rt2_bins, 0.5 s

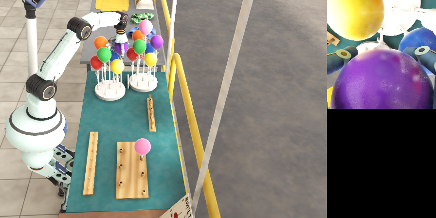R 466 390 322, 0 0 -100, -5 100 0, 71, tips 0 -45 146, 37 21 146, -37 21 146. Base. Camera 161 -1459 1435, 25 72 -65, 96 -26 8

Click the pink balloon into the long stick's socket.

0 128 128 128 128 128 128 139 128 132 128 124 126 128 131 126 128 128 128 128
